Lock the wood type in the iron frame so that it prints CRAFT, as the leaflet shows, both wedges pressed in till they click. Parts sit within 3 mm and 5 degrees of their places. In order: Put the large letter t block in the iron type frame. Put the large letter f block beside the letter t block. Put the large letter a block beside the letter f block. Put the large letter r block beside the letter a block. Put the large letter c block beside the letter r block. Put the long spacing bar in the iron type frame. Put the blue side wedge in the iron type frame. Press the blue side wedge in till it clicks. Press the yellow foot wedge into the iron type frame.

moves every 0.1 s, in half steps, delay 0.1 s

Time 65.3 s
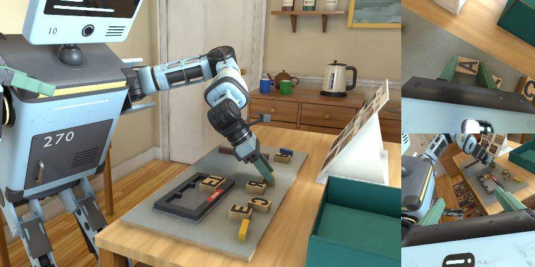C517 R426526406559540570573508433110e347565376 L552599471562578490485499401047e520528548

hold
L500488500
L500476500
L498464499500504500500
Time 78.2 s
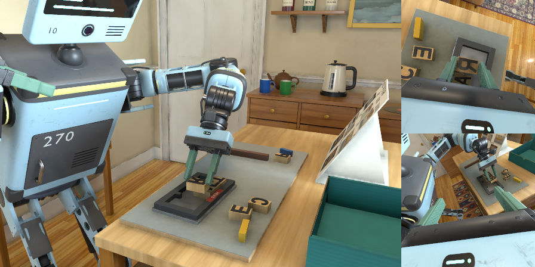C517 R426526406559540570573509433110e347565376 L501588437472578444410499544047e521538544

L498502499500504500500
hold
hold
L502512504
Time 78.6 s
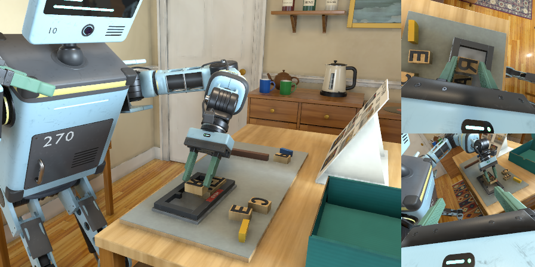C517 R426526406559540570573508433110e347565376 L500589437470578445412499547047e521539543

L503524507498500499500
L503528507
L502524504
L503518502
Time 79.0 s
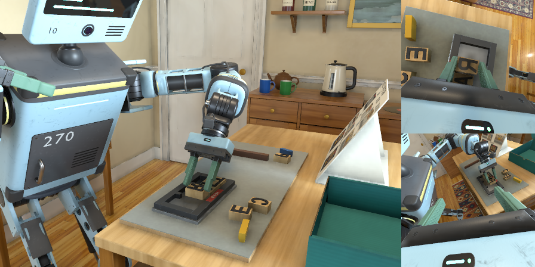C517 R426526406559540570573508433110e347565376 L501593438471578445412500547047e522542544

L506512502
L504508501
L503504499
L500504500
